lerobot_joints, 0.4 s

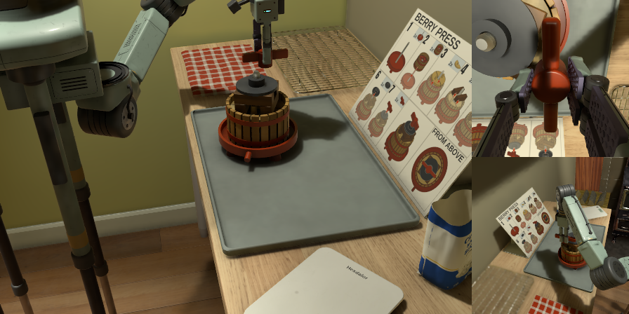R joints -58 114 57 99 -122 -115 -49, 626 11 230, 1 0 -100, 11 99 0, 34. Torso joints 602. Base. Camera 246 -1202 772, 20 81 -56, 96 -26 -4
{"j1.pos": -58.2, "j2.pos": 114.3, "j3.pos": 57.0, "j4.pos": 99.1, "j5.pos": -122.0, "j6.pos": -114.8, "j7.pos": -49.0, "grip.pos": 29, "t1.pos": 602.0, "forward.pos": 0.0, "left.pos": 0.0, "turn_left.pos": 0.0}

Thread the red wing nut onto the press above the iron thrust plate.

{"j1.pos": -55.1, "j2.pos": 119.0, "j3.pos": 53.0, "j4.pos": 100.6, "j5.pos": -129.5, "j6.pos": -115.5, "j7.pos": -34.6, "grip.pos": 20, "t1.pos": 601.1, "forward.pos": -0.2, "left.pos": 0.0, "turn_left.pos": 0.0}
